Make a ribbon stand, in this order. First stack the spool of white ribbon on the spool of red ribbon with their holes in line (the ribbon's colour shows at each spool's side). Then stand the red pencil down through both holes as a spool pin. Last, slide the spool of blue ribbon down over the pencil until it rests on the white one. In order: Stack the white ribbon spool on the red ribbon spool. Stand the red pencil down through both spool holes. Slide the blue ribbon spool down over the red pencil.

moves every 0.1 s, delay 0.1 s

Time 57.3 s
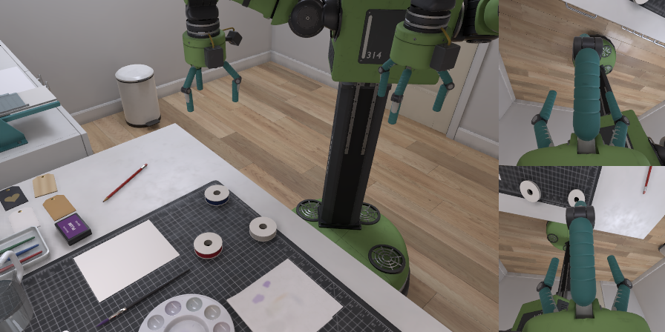C537 R476597436500600500400500509102e464545505 L567584401500600500400500509102e632539423

hold
R506502494499497500500
R516505485499493499495
R528508473498487499500
R537511462498482499495
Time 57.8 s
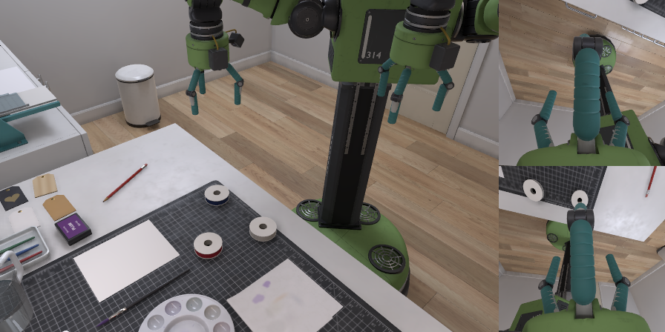C537 R479598433500600499400501504097e464545503 L567584401500600500400500509102e632539423

R543513454497478500500
R545514450498477500495
R544515448498477500500
R541516448499477501500
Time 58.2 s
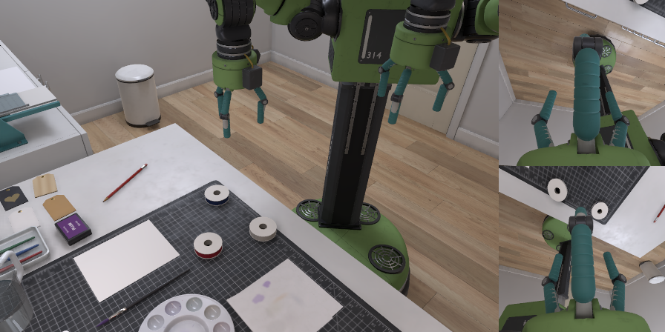C537 R492602420500600498401500483087e470535487 L567584401500600500400500509102e632539423

R534518455499481501500
R525520467499486501500
R514517481499492500500
R506510491
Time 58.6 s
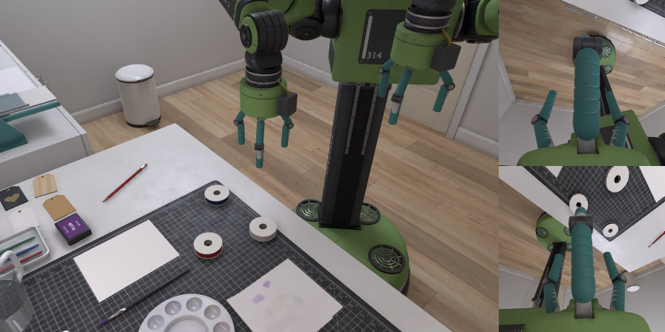C537 R505609404499600498409499459087e479532468 L567584401500600500400500509102e632539423

hold
hold
hold
R499500500500500500500
R499502500 L500502500
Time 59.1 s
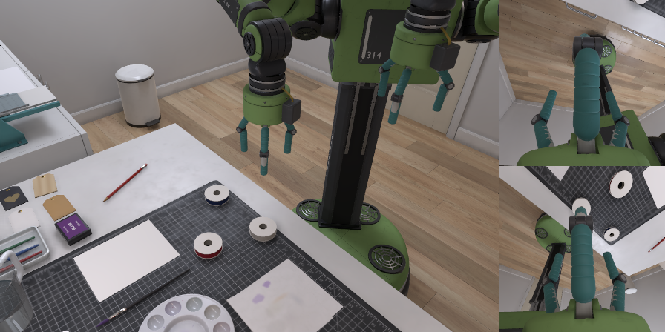C537 R506611402500600497410499457087e480532465 L567584401500600500400500509102e632539423

R499507500e501506500 L500507500e500507500
R500514500e501514500 L500514500e500514500
R500522500e501522500 L500522500e500522500
R500528499e500526499 L500528500e500527499
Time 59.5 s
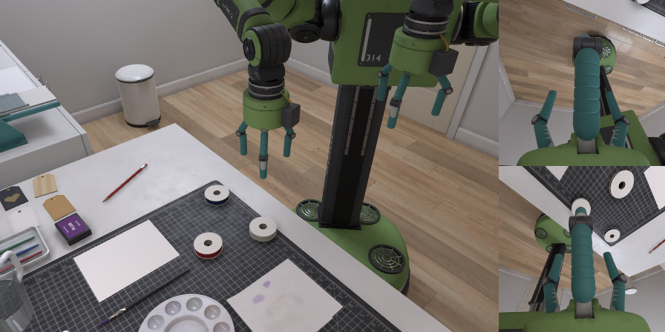C537 R506614403500600497410499457087e480534465 L567587401500600500400500509102e632541423

R500532500e500528499 L499531500e501529499
R500532500e500528499 L500531500e501529499
R500530500e500528499 L500530500e500528499
R500526500e500527500 L500527500e500526500
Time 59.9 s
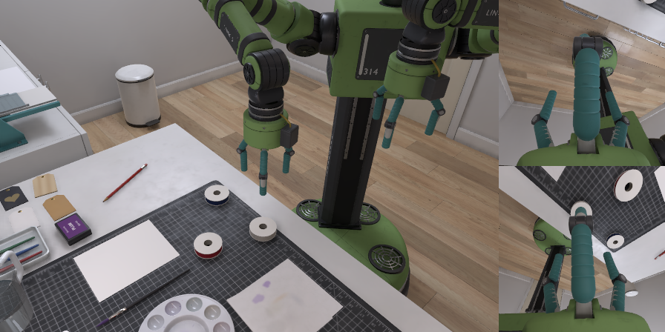C537 R506624402500600497410499457087e480544465 L567596401500600500400500509102e632551423

R500526500e500527500 L500527500e500526500
R500525500e500526500 L500525500e500526500
R500525500e500526500 L500525500e500526500
R500525500e500526500 L500525500e500526500
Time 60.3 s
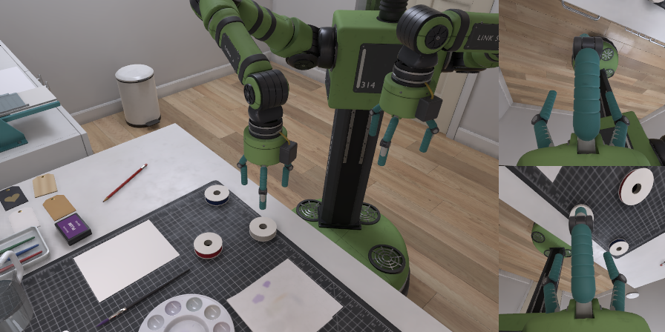C537 R506634402500600497410499457087e480553465 L567607401500600500400500509102e632560423

R500526500e500526500 L500526500e500526500
R500525500e500526500 L500525500e500525500
R500524500e500525500 L500524500e500525500
R500520500e500524501 L500520500e499523501
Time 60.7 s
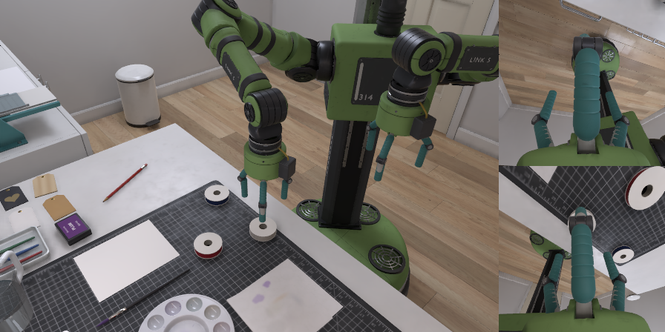C537 R506643402500600497410499457087e480562465 L567616401500600500400500509102e632569423

R500514500e500518502 L500514500e499517502
hold
hold
hold
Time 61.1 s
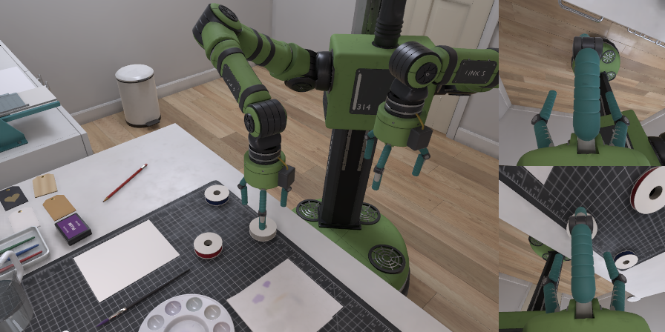C537 R506647402500600497410499457087e480569465 L567621401500600500400500509102e632576423

hold
hold
R500511500
R500520500
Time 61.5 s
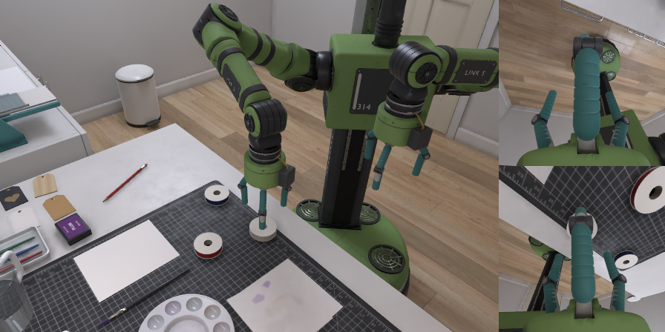C537 R506647402500600497410499457087e480569465 L567621401500600500400500509102e632575423

R500529500
R500529499
R500525500
R500519500
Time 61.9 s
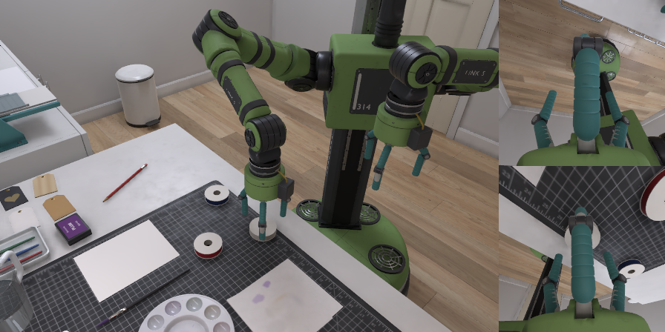C537 R506656402500600498410499457087e480571463 L567621401500600500400500509102e632575423

R500511501
R501507500500500499461
hold
R502505499
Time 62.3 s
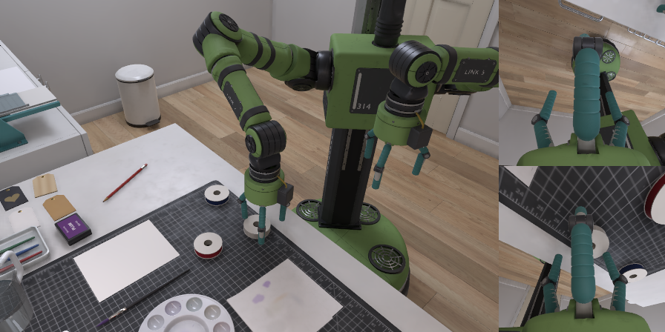C537 R505659403498600498410498457085e481572461 L567620401500600500400500509102e632575423

hold
hold
hold
hold
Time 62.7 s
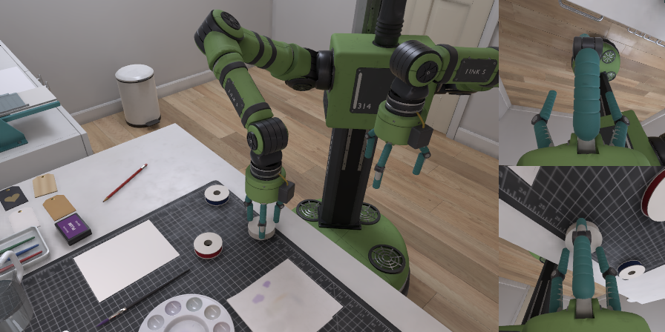C537 R506657402497600498410497457056e481572461 L567620401500600500400500509102e632576423

hold
hold
hold
hold
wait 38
